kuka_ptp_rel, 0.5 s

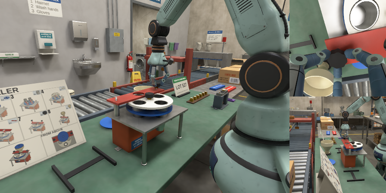R joints 28 17 109 3 49 -62, 398 -209 244, 0 0 -100, 85 53 0, 31, tips 0 -24 146, 21 11 146, -21 12 146. Torso joints 311. Base. Camera 101 548 426, 41 -86 -30, -90 -44 2

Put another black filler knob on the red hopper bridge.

PTP_REL {A1 0.01, A2 -0.04, A3 -0.04, A4 0.00, A5 0.07, A6 -0.01}
GRIP(63.0)
SET_thumb({thumb_x 0.0, thumb_y -24.1, thumb_z 3.0})
SET_index({index_x 21.1, index_y 13.3, index_z 3.4})
SET_middle({middle_x -20.2, middle_y 13.2, middle_z 3.3})
